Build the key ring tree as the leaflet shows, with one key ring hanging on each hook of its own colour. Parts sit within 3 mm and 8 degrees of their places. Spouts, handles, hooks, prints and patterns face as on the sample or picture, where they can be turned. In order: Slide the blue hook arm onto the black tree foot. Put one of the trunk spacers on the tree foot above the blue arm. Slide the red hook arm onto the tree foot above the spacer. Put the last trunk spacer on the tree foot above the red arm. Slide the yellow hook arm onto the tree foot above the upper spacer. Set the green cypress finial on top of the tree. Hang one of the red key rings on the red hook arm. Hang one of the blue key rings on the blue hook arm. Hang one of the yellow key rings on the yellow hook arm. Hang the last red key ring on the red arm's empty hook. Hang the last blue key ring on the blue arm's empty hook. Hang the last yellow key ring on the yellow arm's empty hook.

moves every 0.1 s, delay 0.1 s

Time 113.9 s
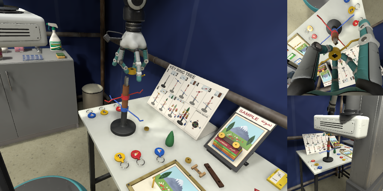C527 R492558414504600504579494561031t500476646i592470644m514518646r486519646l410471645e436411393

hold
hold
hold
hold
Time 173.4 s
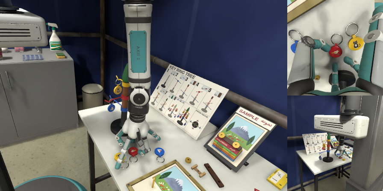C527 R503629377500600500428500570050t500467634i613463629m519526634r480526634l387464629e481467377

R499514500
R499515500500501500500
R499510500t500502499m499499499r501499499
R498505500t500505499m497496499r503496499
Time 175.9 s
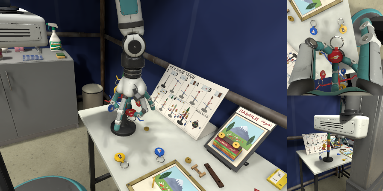C527 R496587382505600498424505565037t500474632i594470643m516522632r484521632l407470643e462431381

R483446519496489498500l504501502
R482448522495487498500i500500499
R480451527494485497500
R480455531493482496500i499500500
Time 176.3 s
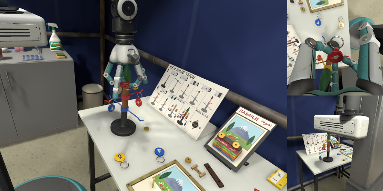C527 R489564391509599492414512549037t500474632i592470644m516522632r485521632l410471645e440413387

R481460534492480496500i497501501
R481466536490478496500
R482473538489476495500
R482480539489476495500
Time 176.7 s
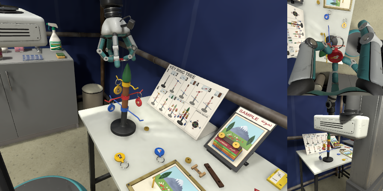C527 R480547406521596483404524517037t500474632i590471645m516522632r485521632l411471645e418403390

R483487539489476494500
R483493539489476494500
R483500539489476493500
R484505539489476493500
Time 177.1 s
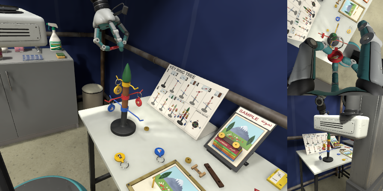C527 R473542424538589477409533476037t500474632i589471645m516522632r485521632l411471645e409402394

R483510539489476493500
R483515540490476492500
R482521539492476492500
R481526537492476492500
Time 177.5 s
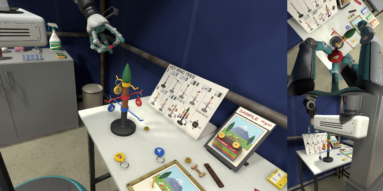C527 R466546440555581479426535443037t500474632i589471645m516522632r485521632l411471645e410406409

R481531536493477493500
R480535535495478494500
R479538531497478495500
R478542529498479496500
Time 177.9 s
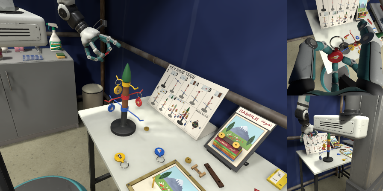C527 R457561459570571494459534416037t500474632i589471645m516522632r485521632l411471645e407417431

R477544526498481498500
R476545523499482500500
R476545520500484501500
R476542517500485501500
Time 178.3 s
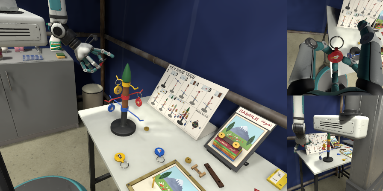C527 R446581472571569513486533407037t500474632i589471645m516522632r485521632l411471645e402434450

R479531514501488501500
R484518510501492502500
R492508504501496502500
hold
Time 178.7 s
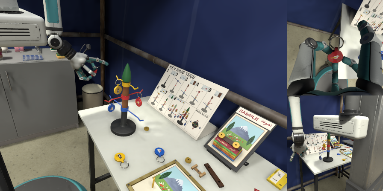C527 R438593478567570524500533406037t500474632i589471645m516522632r485521632l411471645e396448458

hold
hold
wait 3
R501499498
hold
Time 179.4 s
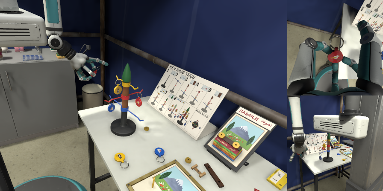C527 R438594478567570525500533406037t500474632i589471645m516522632r485521632l411471645e396448458

hold
hold
B499498500
B496493500
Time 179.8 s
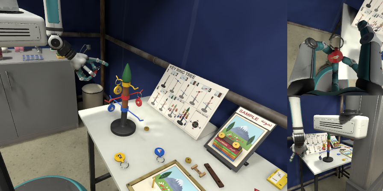C527 R438594478567570525500533406037t500474632i589471645m516522632r485521632l411471645e396448458

B491486500
B487479500
B482472500
B478466500
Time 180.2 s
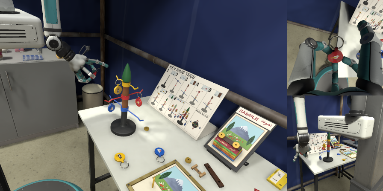C527 R439594470567570525500533406037t500474632i589471645m516522632r485521632l411471645e397448452

B475460500
B473456500
B470452500
B468449499
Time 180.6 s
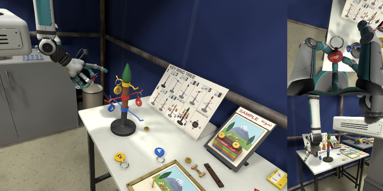C527 R442594448567570525500533406037t500474632i589471645m516522632r485521632l411471645e400448432

B466446499
B466445500
B466445500
R500499499 B466446500
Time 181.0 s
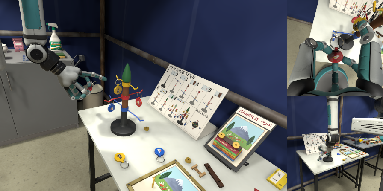C527 R447593420567570525500533406037t500474632i589471645m516522632r485521632l411471645e404448404

B467447500
B468449500
B471453500
B473458500
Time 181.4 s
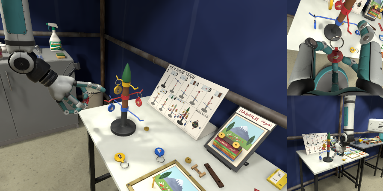C527 R451593393567570525500533406037t500474632i589471645m516522632r485521632l411471645e408448377

B477463500
B480468500
B484474500
B488482500
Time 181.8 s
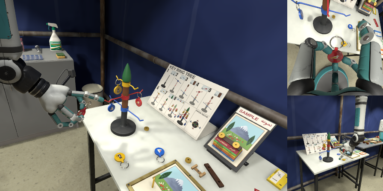C527 R453593374567570525500533406037t500474632i589471645m516522632r485521632l411471645e411448357

B493489500
hold
hold
hold
